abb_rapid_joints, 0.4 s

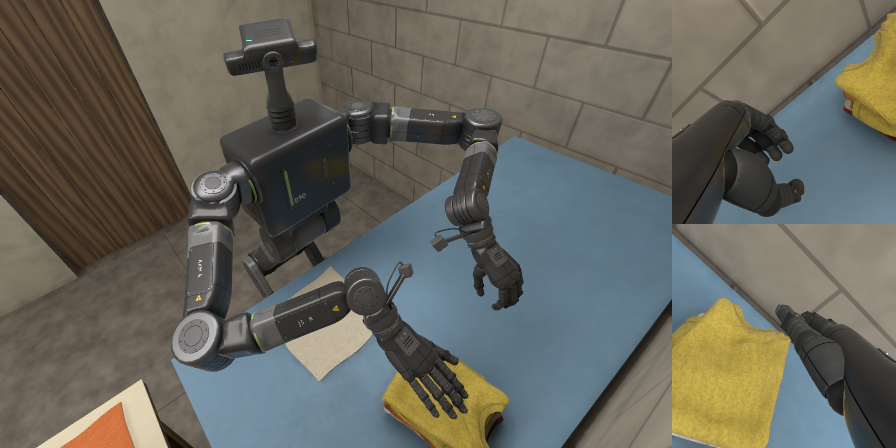R joints 71 37 -69 104 44 -80 57, 539 -122 987, 4 1 -100, 99 10 4, 32, tips 61 100 77, 26 141 100, 4 152 103, -18 144 98, -40 123 85. L joints 88 40 -91 105 51 -69 66, 539 129 987, 4 0 -100, -99 11 -4, 28, tips 15 -25 125, 21 -69 125, 4 -69 125, -12 -70 121, -28 -72 109. Torso joints 325. Base. Camera 722 -401 1712, -59 42 -69, 65 75 -9
T_ROB_R: MoveAbsJ [71.2,37.0,-68.9,104.4,43.6,-79.7,56.6], vmax, fine, tool0;
T_ROB_R: g_MoveTo 31.7;
T_ROB_R: Set_thumb [60.9,99.9,77.2];
T_ROB_R: Set_index [26.3,141.1,99.8];
T_ROB_R: Set_middle [4.5,151.9,103.3];
T_ROB_R: Set_ring [-17.6,144.1,98.3];
T_ROB_R: Set_little [-39.8,122.9,85.1];
T_ROB_L: MoveAbsJ [87.8,40.1,-90.5,104.7,51.1,-69.3,65.7], vmax, fine, tool0;
T_ROB_L: g_MoveTo 28.5;
T_ROB_L: Set_thumb [15.1,-25.3,124.6];
T_ROB_L: Set_index [21.0,-68.7,125.1];
T_ROB_L: Set_middle [4.0,-68.9,125.1];
T_ROB_L: Set_ring [-12.5,-69.8,121.4];
T_ROB_L: Set_little [-27.9,-71.7,108.9];
Set_torso [325.1];
Set_base [0.0,0.0,0.0];

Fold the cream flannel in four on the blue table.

T_ROB_R: g_MoveTo 96.0;
T_ROB_R: Set_thumb [19.4,-11.0,123.8];
T_ROB_R: Set_index [21.0,108.6,123.1];
T_ROB_R: Set_middle [3.9,107.7,125.4];
T_ROB_R: Set_ring [-12.7,107.4,121.1];
T_ROB_R: Set_little [-29.0,107.7,100.3];
T_ROB_L: g_MoveTo 28.9;
T_ROB_L: Set_thumb [15.2,-25.0,124.7];
T_ROB_L: Set_index [20.9,-68.9,125.1];
T_ROB_L: Set_middle [4.0,-69.1,125.2];
T_ROB_L: Set_ring [-12.5,-69.7,121.5];
T_ROB_L: Set_little [-27.0,-71.6,108.9];
Set_base [-0.1,0.1,0.0];
